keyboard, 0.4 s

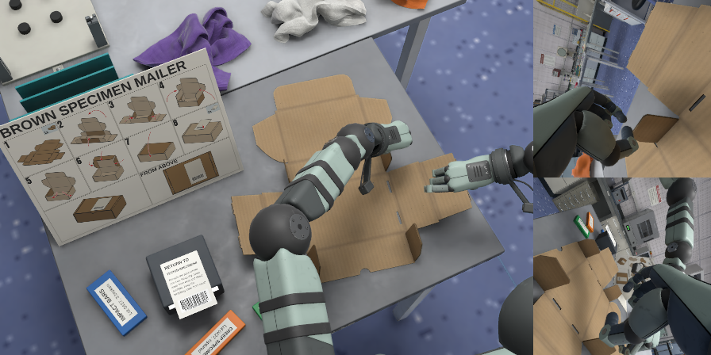R 307 1147 474, -42 89 19, -89 -37 -27, 22, tips 14 15 90, 14 64 91, 6 36 63, -8 34 55. L 233 1205 593, -2 95 32, -95 8 -29, 3, tips 14 -28 90, 15 -48 92, 5 -37 53, -8 -36 47. Base. Camera 1287, -2 92 40, 100 2 0

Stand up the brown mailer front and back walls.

R> x1 L> d1 w1 z22 thumb -1 9 0 index -2 -9 0 middle 0 -1 5 ring 0 1 4
